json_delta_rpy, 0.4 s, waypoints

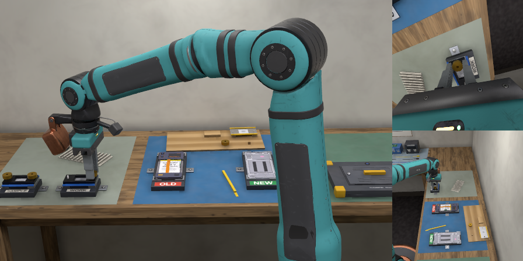R 572 317 52, 0 -1 -100, -81 58 0, 24. Camera -651 640 696, 81 -42 -40, -47 -88 -2

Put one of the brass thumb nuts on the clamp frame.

{"arm": {"position": {"x": -0.5, "y": -0.6, "z": -0.4}, "rotation": {"roll": 0.2, "pitch": -0.1, "yaw": -43.2}, "grip": 0.17}}
